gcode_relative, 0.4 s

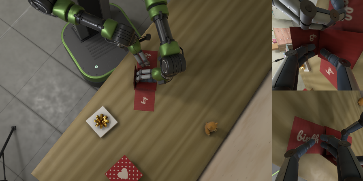R 456 23 26, 58 17 -79, 80 -30 52, 14, tips 0 -16 146, 12 15 146, -12 15 146. L 523 -42 48, -43 -61 -67, 41 52 -75, 13, tips 0 16 146, 12 -15 146, -12 -15 146. Base. Camera 820 -270 1281, -21 14 -97, 54 84 1

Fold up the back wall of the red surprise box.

T1 G91 G1 X-0.1 Y-0.1 Z0.1 A0.0 B0.0 C0.0 S31.5
T2 G91 G1 X-0.6 Y-1.8 Z-6.7 A0.2 B0.3 C-0.1 S15.7
T2 M100 (thumb) 0.0 1.0 0.4
